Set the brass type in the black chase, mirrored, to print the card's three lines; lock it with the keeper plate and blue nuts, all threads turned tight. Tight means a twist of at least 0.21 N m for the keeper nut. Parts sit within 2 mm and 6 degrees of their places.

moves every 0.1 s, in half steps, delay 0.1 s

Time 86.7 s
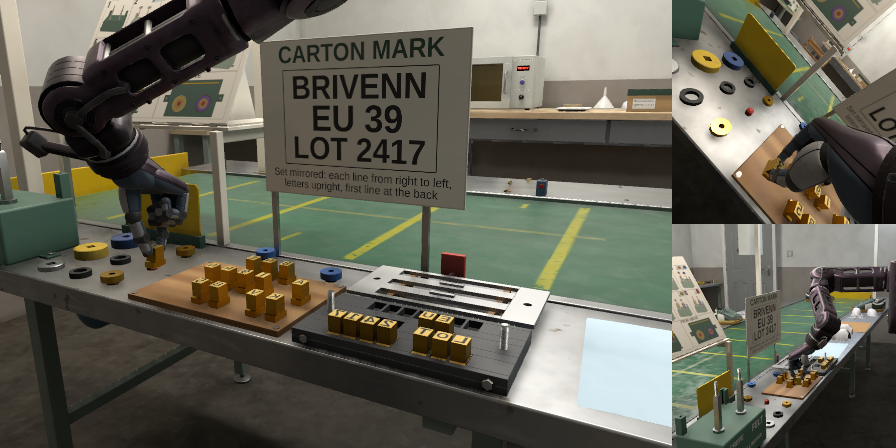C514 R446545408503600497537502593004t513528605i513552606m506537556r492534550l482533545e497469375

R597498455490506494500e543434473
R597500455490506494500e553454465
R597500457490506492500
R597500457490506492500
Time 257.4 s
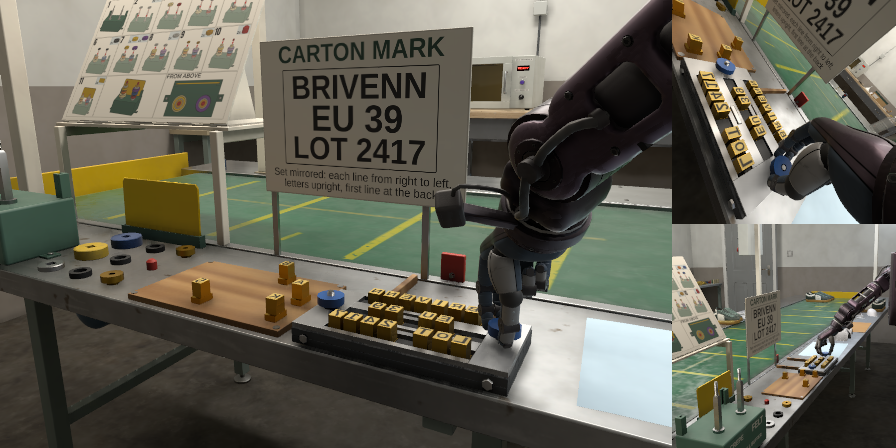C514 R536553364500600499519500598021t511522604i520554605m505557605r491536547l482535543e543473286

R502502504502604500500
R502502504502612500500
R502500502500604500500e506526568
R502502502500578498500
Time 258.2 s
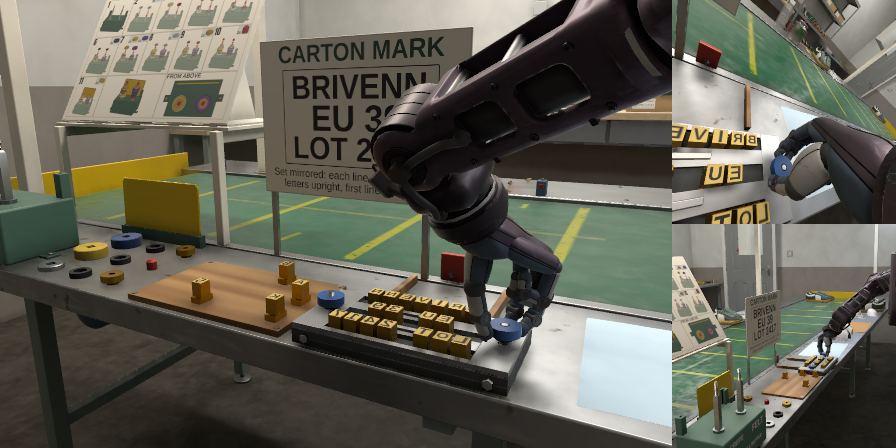C514 R536553365500600501595500532021t511522604i520554605m505557605r491537547l482535543e544478305

R500502500498544500500t503510498i499496499m500491498e499430598
R500502498498570500500e485430622
R502500498498598500500
R504500498498614500500
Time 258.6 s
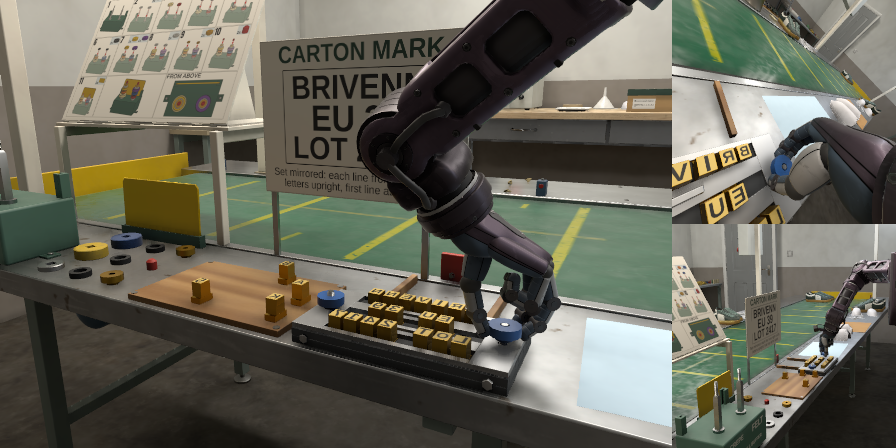C514 R537553365500600501599500485021t512522604i519554605m505557605r491537547l482535543e542465327

R502500498498616500500e468476581
R500500496498616500500e472484561
R498500498500616500500e481498540
R498500496500616500500e489510522
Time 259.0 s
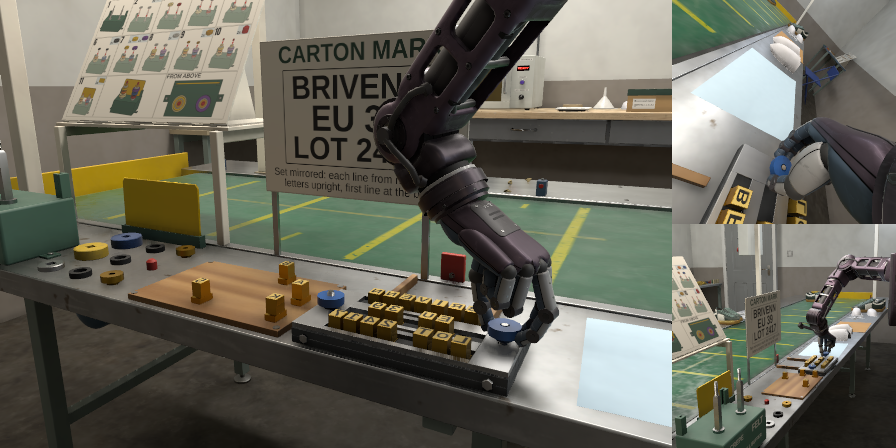C514 R537553364501600500557499418021t513521604i519553605m505556606r491537547l482535543e537462339

R498502496500614502500e494508512
R496502498500612502500e498514506
R496500498500614500500
R496500498500614500500e515522470
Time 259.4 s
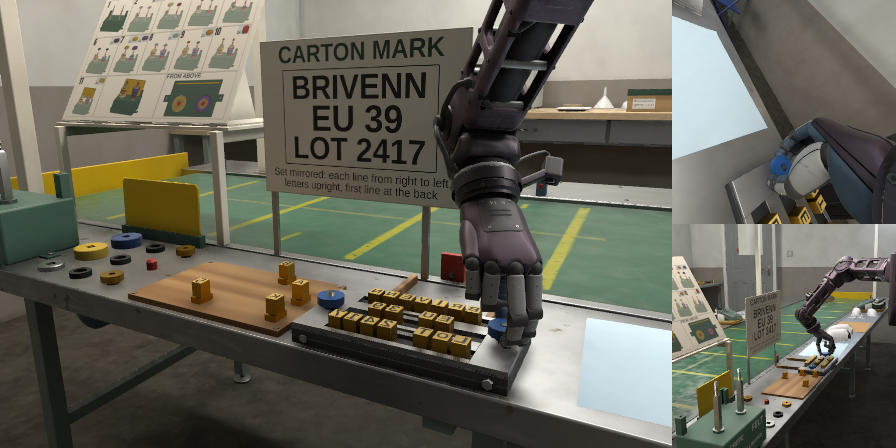C514 R537553363500600499480499402021t513521604i519554605m505556606r491537547l482535543e536464340

R496502498502614500500
R496502500502614500500
R496502500502614500500
R494502500500616500500
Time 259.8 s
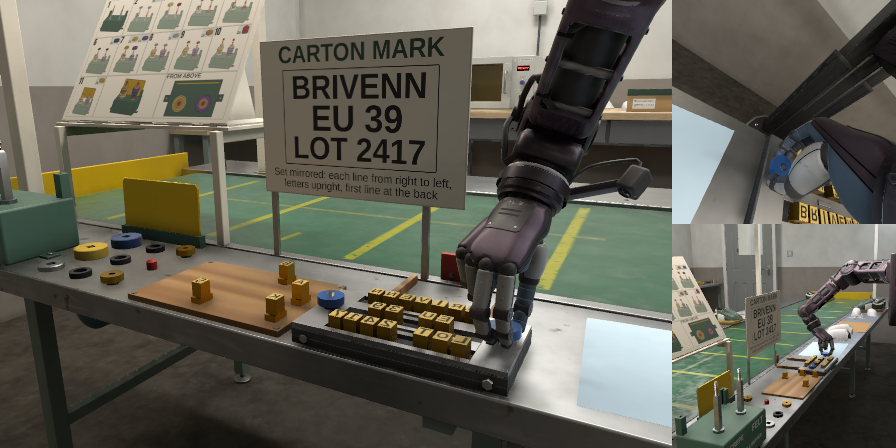C514 R537553363500600500415500447021t513521604i519554605m505556606r491537547l482535543e541468330

R494502500502616500500e527520401
R496502502502616500500e521524385
R496500502502614500500t499511497i500496499
R496500502502614500500
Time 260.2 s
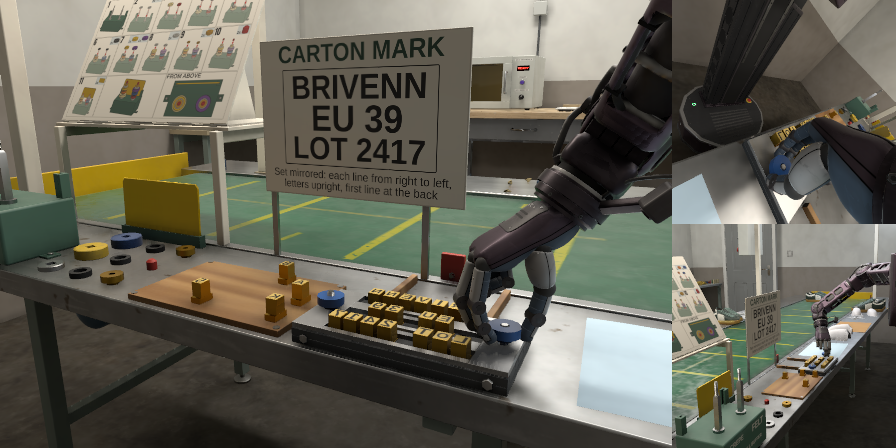C514 R536553363500600499403500526021t514521604i520554605m505556606r491537547l482535543e545470309

R496500502502608500500e499504402
R498500502502594500500
R498500502502574500500
R498500502502542500500
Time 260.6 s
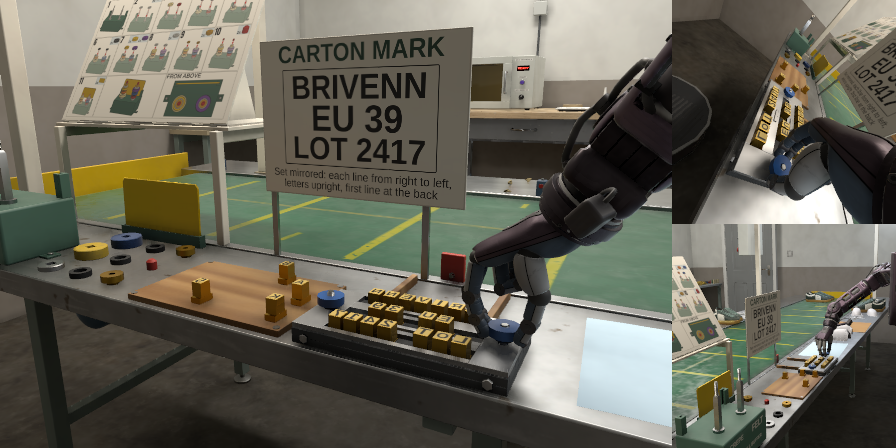C514 R536553363500600500440500580021t513521604i520553605m506556606r491537547l482535543e545470294

R498500502
Rt500509498i499498499m500493497
Rt500511498i499497499
hold
R500500502500492500500t500505499i500498500m499496499
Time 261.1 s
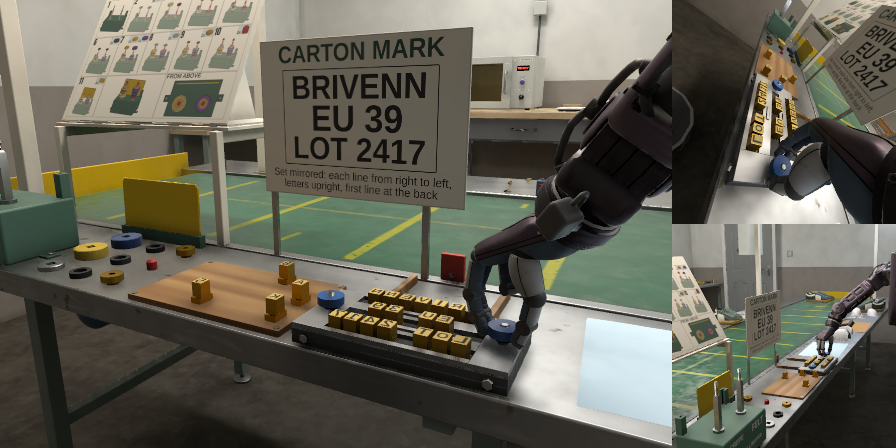C514 R536553363500600501445499584021t513521604i520554605m506556605r491537547l482535543e544470293

R500498502500480500500t500500499i501500500m499500500
R500498502500460500500t500497500i500502500m500502500
R500498502498440500500t499496500i500504500m500504500
R500498502498418500500t499496500i500504500m501505500
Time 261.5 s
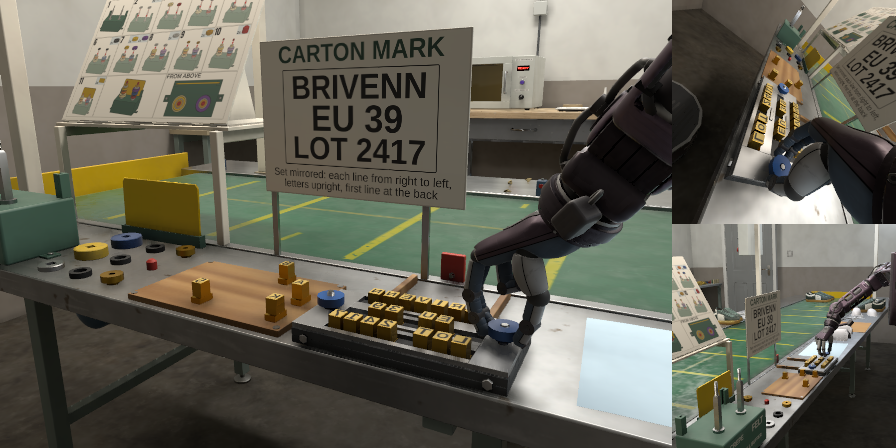C514 R536553363500600501430499572025t514519604i520556605m505558606r491537547l482535543e545471297

R500498502500400500500i500503500m500504500
R500498502500392500500t500499500i500504500m500503500r500500501l500500501
R500498502500388498500r500498503
R498498502500390498500t500501500r500497504l500498504e488502590
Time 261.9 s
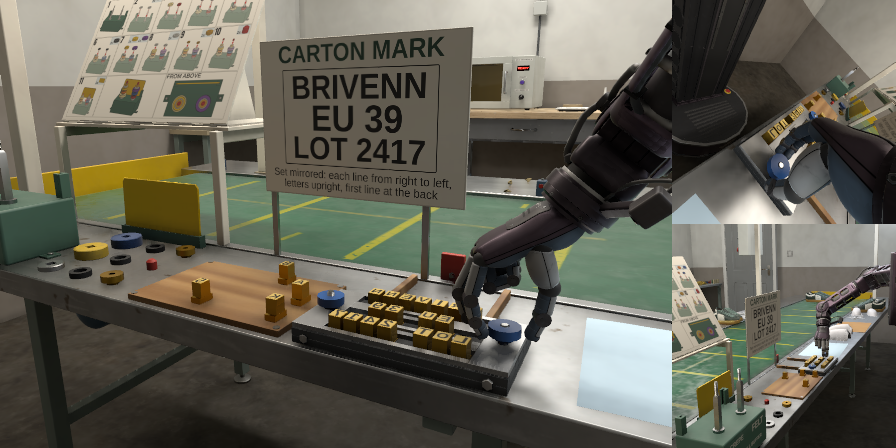C514 R537553364499600500400499510033t513516604i520560605m506562606r491536547l482535543e544474313

R498498500500388498500r500499503l500499503e483484598
R498498500498388498500m500499500r500500502l501498503e475460601
R498498500498388498500r500500502l501499502e469450597
R500498500500388498500l501499502e470456581
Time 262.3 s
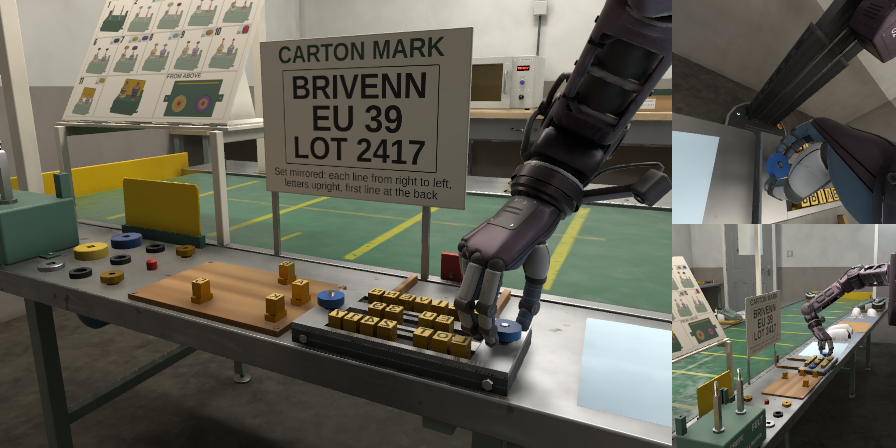C514 R536553364499600500423500436033t513517604i520562605m506563606r491535551l482533547e540468333

R500498498500388498500r500500502
R498498498500388498500r500500502l500500501
R498498498500388498500l500500501
R498498500498390500500r500500502
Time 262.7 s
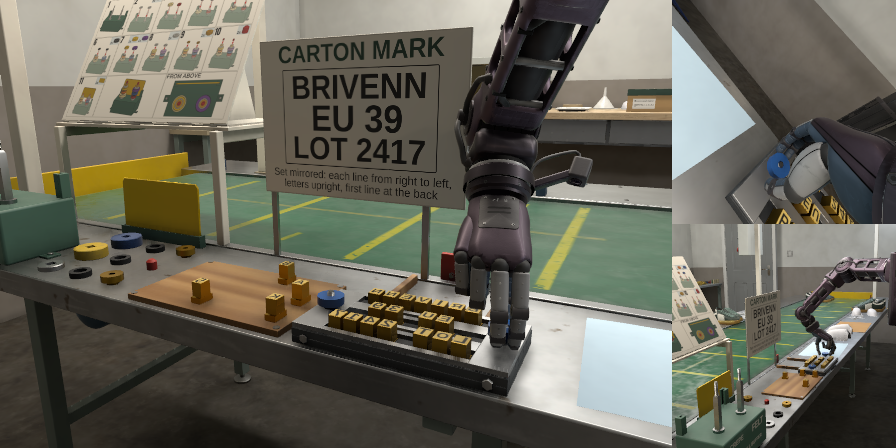C514 R537553364500600500492500400032t513517604i520562605m506562606r492534554l482532549e535462341

R498498500498390500500
R498500500500390500500l500501501
R498500498502392500500e508488482
R498498500502390498500e521500461
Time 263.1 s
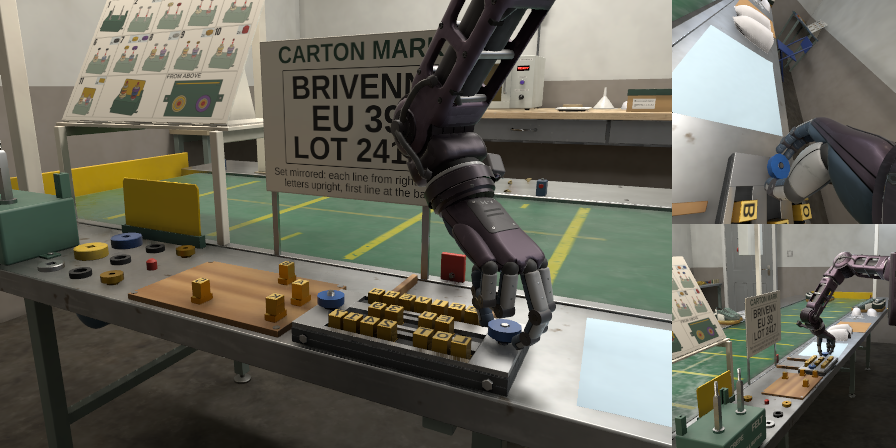C514 R537553364500600499565500424032t513517604i520562605m506562606r492534555l482533550e535458342

R498498500502390498500e530512441
R498498500500388500500
R498500500500388500500
R496498502502390500500e535532381
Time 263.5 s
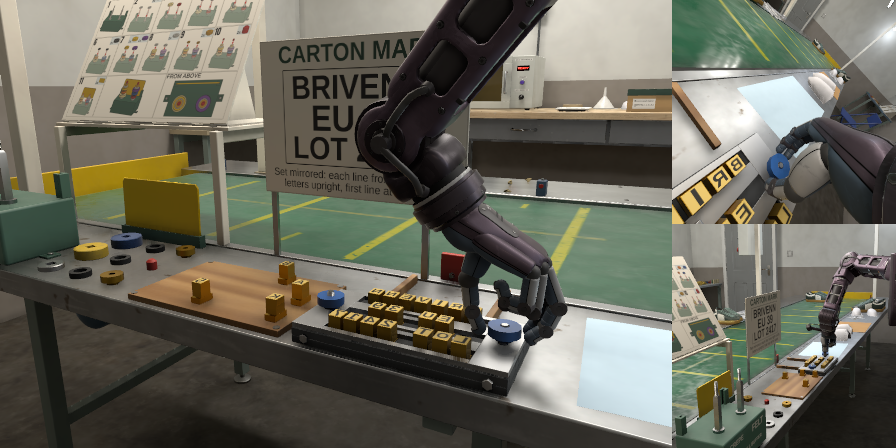C514 R537553363500600499598500482032t513517604i520562605m506562606r492534555l482533550e540459332

R496500500502388500500e532542357
R500500500502390500500
R502500500502390498500
R500498500502392500500
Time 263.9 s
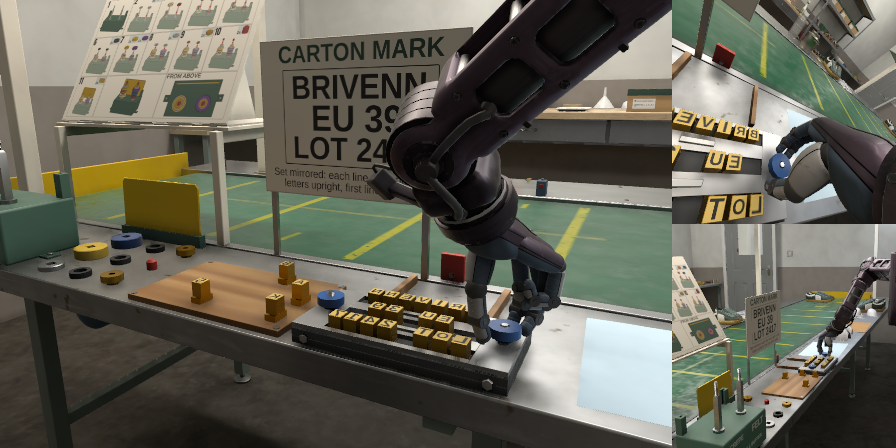C514 R536553364500600499576501565032t513517604i520562605m506562606r492534555l482533550e545464303

R500498498502398500500
R502498498502406500500
R502500502502420500500
R502498504502438500500e498504488
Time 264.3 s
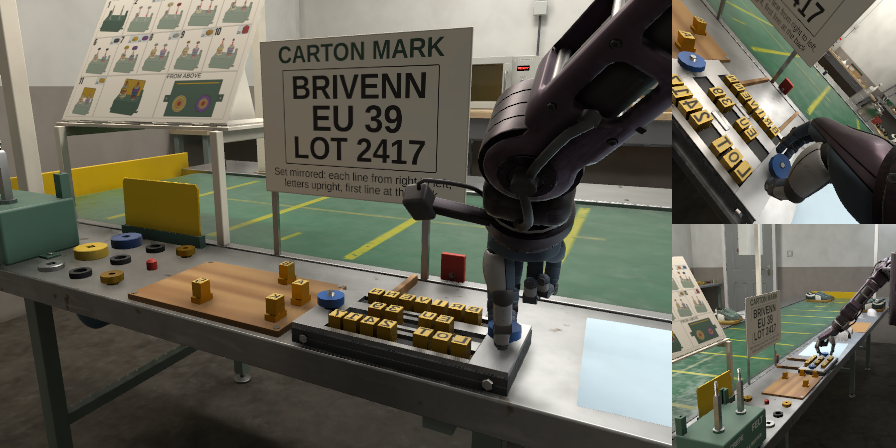C514 R536553363500600500516500599032t513517604i520562605m506562606r492534555l482533550e544464292

R502498502502464500500
hold
hold
hold
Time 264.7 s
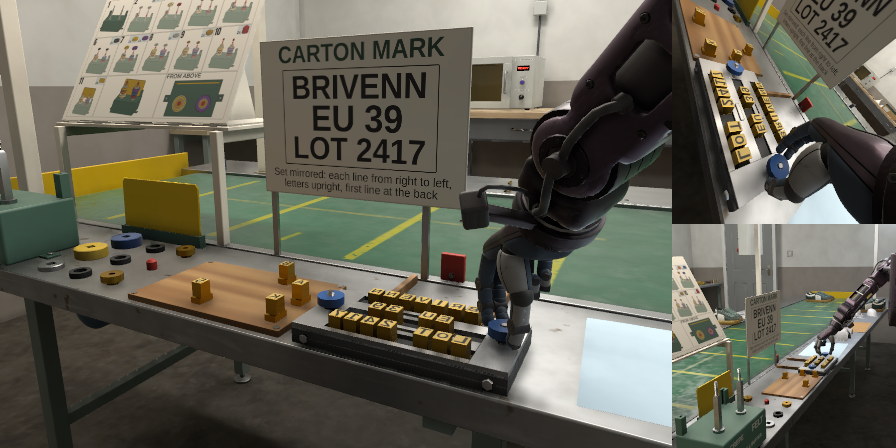C514 R537553364500600501494499600032t513517604i520562605m506562606r492534555l482533550e544464291

Rt500504500i500495500m500494499
hold
Rt500504500i500495500m500494500
Rt500499500i500495500m500495500
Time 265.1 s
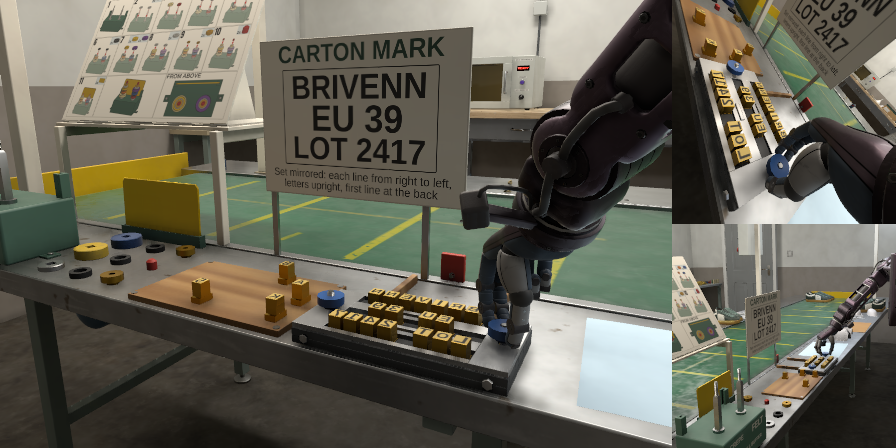C514 R537553364500600501495499600025t513519604i520557606m506557606r492534555l482533550e544464291

Ri500494500m500501500
Rt500503499i499498499m500499499
Rt500509499i499498499m500497499r500500499l501500499
Rt501511499i499498499m500496499r500500497l501500498
R498500500500504500500t501507499
R496500502500526500500t501508499i499496499l501500498
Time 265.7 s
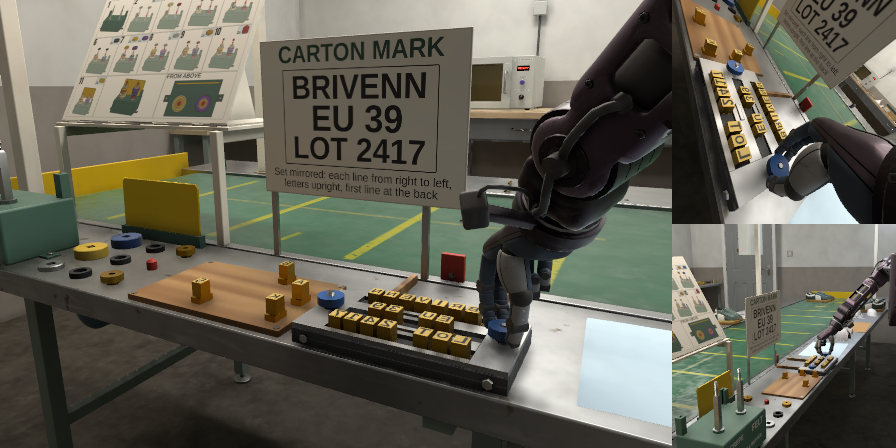C514 R537553364500600500495500600024t513520605i520556605m506556605r492534553l482533548e544465291

R496502502498554500500r500500498l500500498
R498500498498584500500t502509498m499496499r500500498
R502498500500604498500t501509498m499494498r500500498l500500498
R502498502502616498500t501509498i499495499r500500498
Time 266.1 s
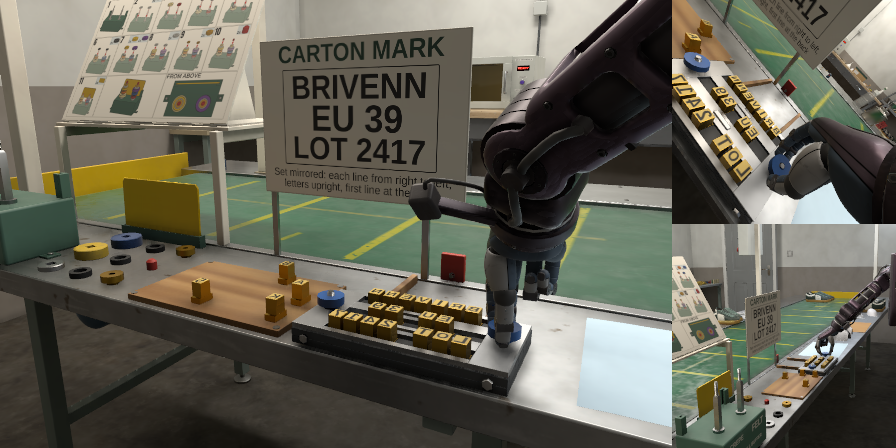C514 R536553364500600499546501589022t513522604i520556605m505557606r492534551l482533546e543473289

R500500502502612498500m500493497r500500498l500501498
R500500500502590500500t500511497i499493498m500492497r500500498
R500498498500566500500r500501498l500501498e501512556
R496500498498554500500t500510498i500495499m500493498e502494560
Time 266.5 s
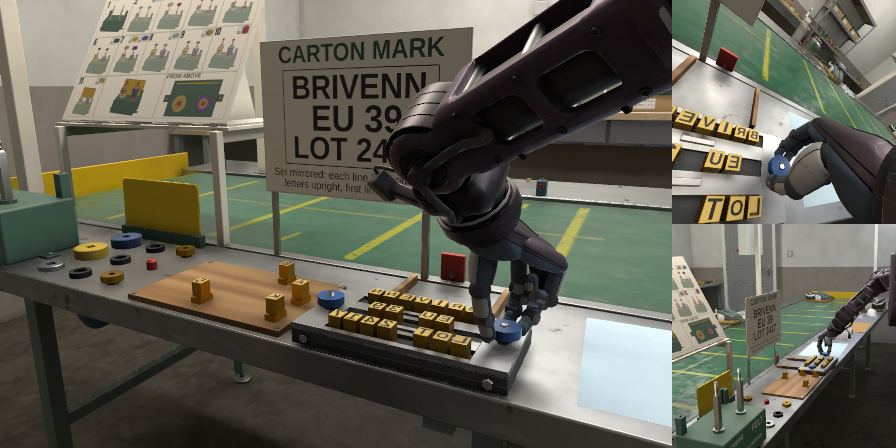C514 R537553364500600501590500543022t513521604i520554605m505556605r492534549l482534544e544477300

R496500500498550500500t500508498i500497499m500494498e504458584
R496500500498560502500i499496499r500501499l500501499e495426620
R498500498498584500500t502509498i499495499m499492497
R500498498498606498500t502510498i499494499m499491497
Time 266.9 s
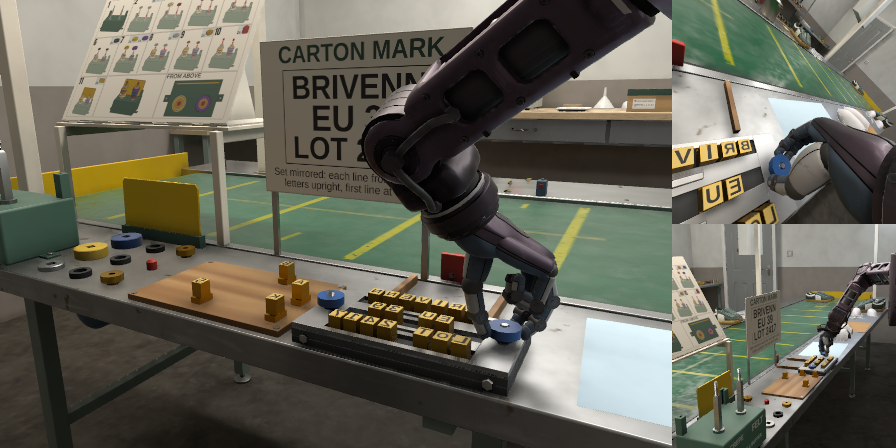C514 R537553364500600501600500500022t512522604i520555605m505557605r492535547l482535543e543467322

R500498496498616500500e465460603
R498498498498616500500t501511497e468478577
R496500498500616500500t501512497e475494555
R496498498500614500500e483506536
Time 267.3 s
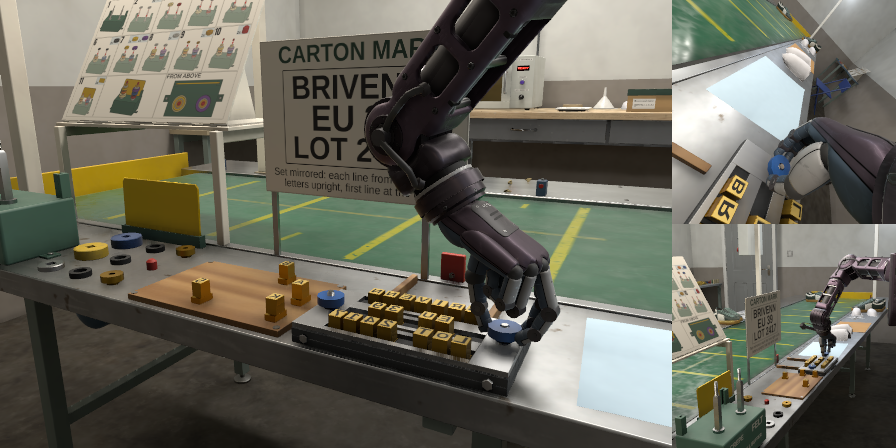C514 R537553364501600500568499427021t513521604i520554605m505556605r492536547l482535543e537461339

R496498500500614502500e489508522
R496498500500614502500e496512510
R496500500500614502500e502514496
R496500500500614500500
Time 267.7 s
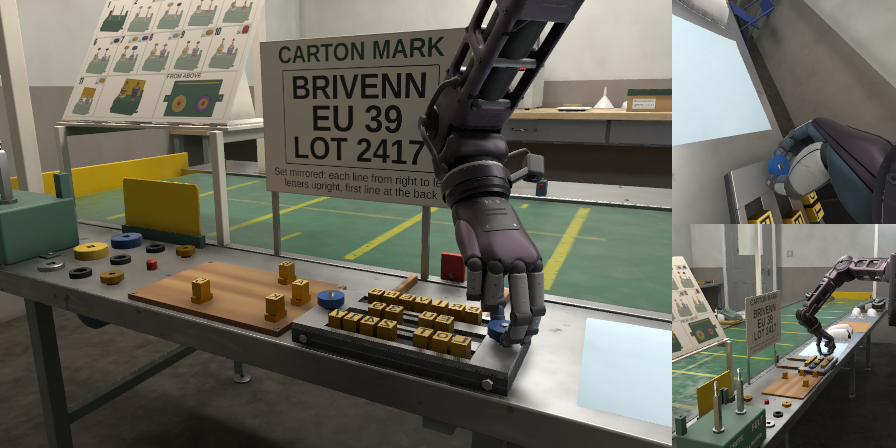C514 R537553364500600499504499400021t513521604i520554606m505556605r492536547l482535543e536463341

R496498502500614500500e515518470
R496500502502614500500
R496500502502614500500
R496498502502614500500
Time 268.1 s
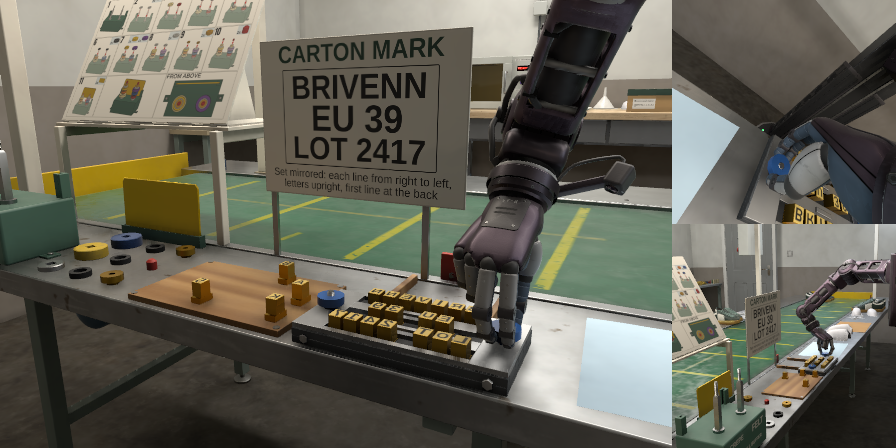C514 R537553363500600499423500436021t514522604i521555606m505556605r492536547l482535543e540467333

R496500502502614500500e528518413
R496500502502614500500e527526395
R498498502502614500500t498511497e519522382
R500498502502616500500
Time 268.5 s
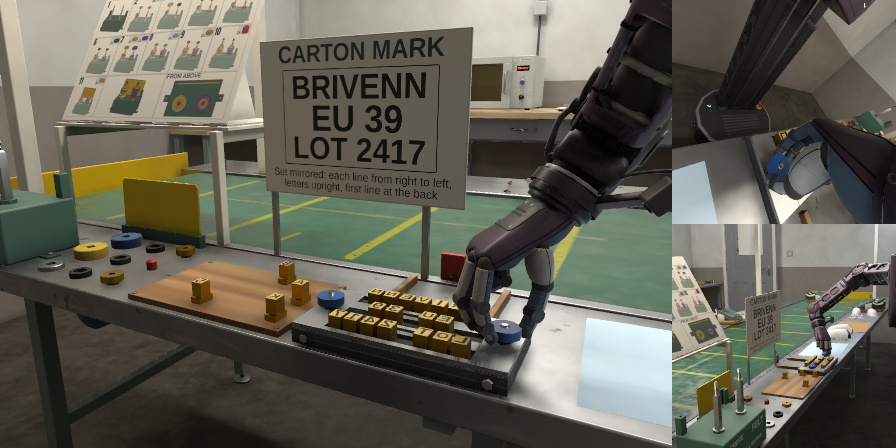C514 R536553363500600499401500511021t514521604i521555606m505556605r492536547l482535543e545471313

R498500502502614500500t497507498i499496498m500494498
R498500502502606500500t498508498i499495498e498500410
R500498502502590500500t499510498m500493498
R500498502502564500500t500512497
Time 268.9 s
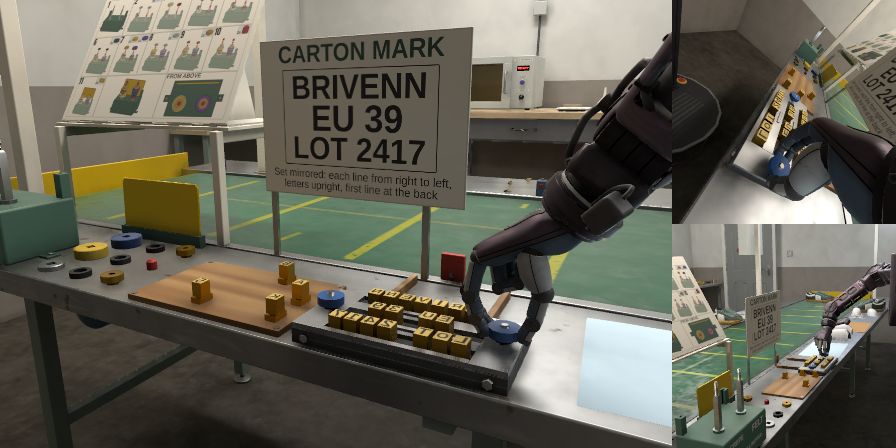C514 R536553363499600500434500575022t513521604i521554605m505556605r492536547l482535543e545470296

R500498504502532500500i498495499e497502476
Rm500492497
R500498502
hold
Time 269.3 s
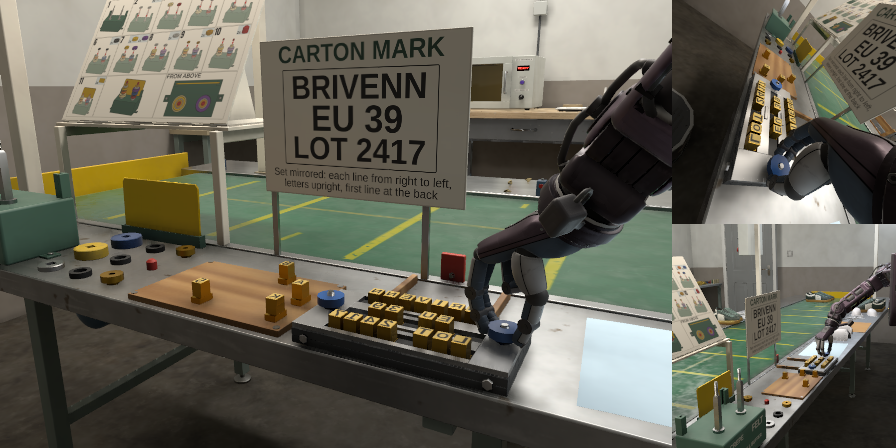C514 R536553363499600500446499584022t513521604i520555605m505556605r492536547l482535543e544471293

R500498502500496498500t499510498i499495499m500494498
R500498502500488498500t500504499i500498499m500498499
R500498502500474498500t500499500i500501500m500501500
R500500502500452498500t500497500i500503500m500503500
R498500500500430498500t499495500i500505500m500505500
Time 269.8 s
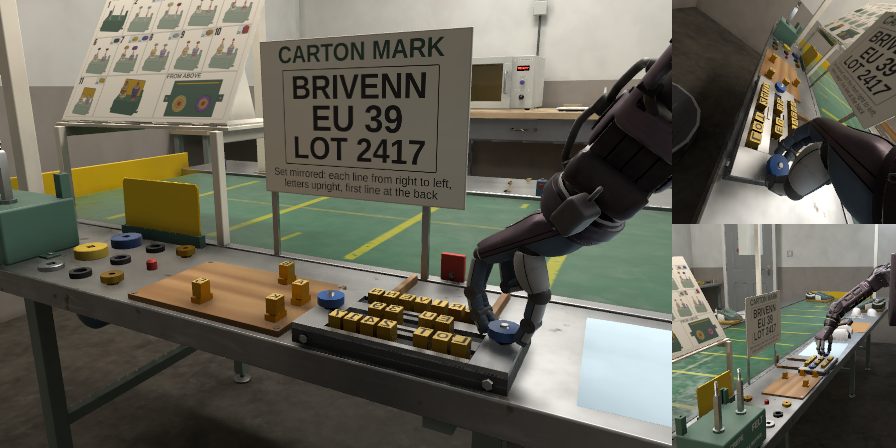C514 R537553364499600500433499574026t514519604i520557606m506557606r492536547l482535543e545471295

R498500500500410498500
R498500500500396500500t499498500
R496500500500390500500t499500500i500502500m500502500r500499503l500500502
R496500500500386500500l500498504e490506592
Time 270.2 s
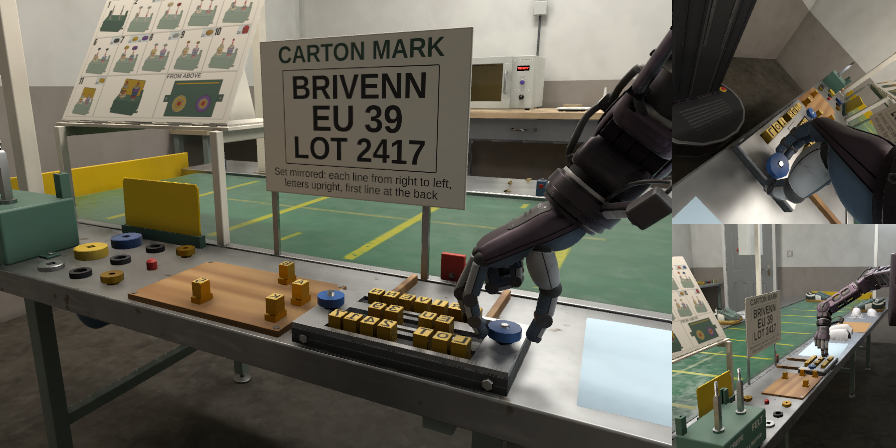C514 R537553364499600500403499524033t513516604i520561605m506561606r492536547l482535543e545474305

R496500500500386498500r500498504l500499503e486490596
R498498502498388498500r500499505l501498504e479472601
R498498500498388498500l500500502e473456603
R500498500498388498500e470454589
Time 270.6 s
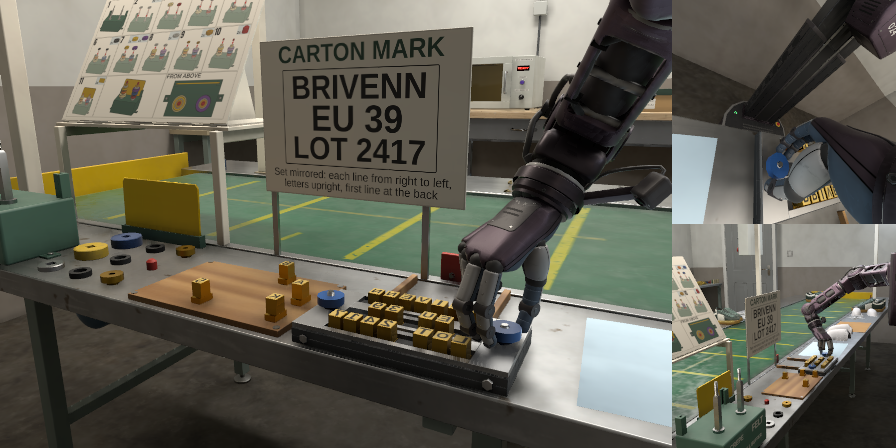C514 R536553364499600500414499448033t513516604i520562605m506562606r492534553l482533547e542473325

R500498498500386498500r500500502l500500501e472460571
R500498498500388498500l501499502
R498498498500390498500
R498498498500390498500
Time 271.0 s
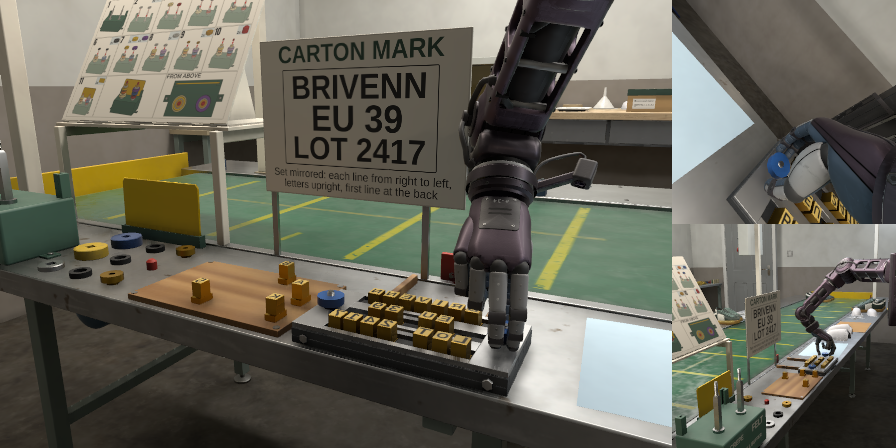C514 R537553364500600500487500401033t513516604i520562605m506562606r492533555l482533549e536464341

R498498500500388498500e485466522
R498498500500388500500e492474512
R496498500498388500500e504484490
R498498498500392498500e515496472
